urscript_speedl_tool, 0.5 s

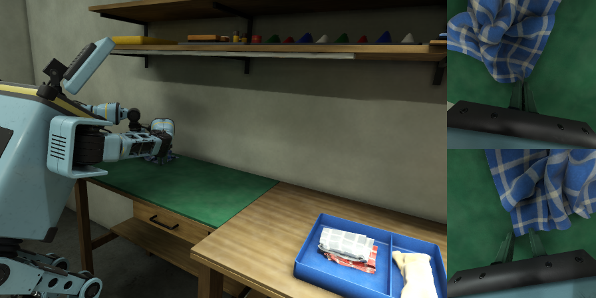R -305 500 1481, 1 100 4, 52 -3 85, 30. L -466 470 1572, 5 100 4, -38 6 -92, 2. Base. Camera 513, 1 27 96, 100 -5 0

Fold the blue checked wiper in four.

speedl(in_tool([0.001, 0.004, 0.000, -0.01, 0.00, 0.00]), a=5) # right
rq_move(205) # right
speedl(in_tool([0.000, 0.000, 0.000, 0.00, 0.00, 0.00]), a=5) # left
rq_move(251) # left
set_base([0.000, 0.000, 0.000])
